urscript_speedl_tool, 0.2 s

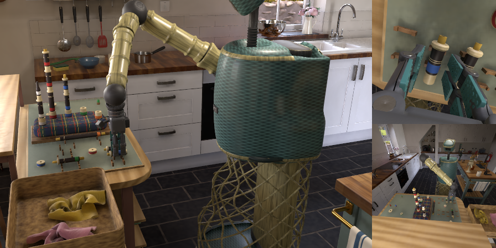R -268 691 1481, 1 100 1, -34 0 94, 41. Base. Camera 741, 0 36 93, 100 -1 0

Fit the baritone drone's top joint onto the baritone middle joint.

speedl(in_tool([0.000, 0.001, 0.019, 0.00, 0.00, 0.00]), a=5)
rq_move(163)
set_base([0.000, 0.000, 0.00])
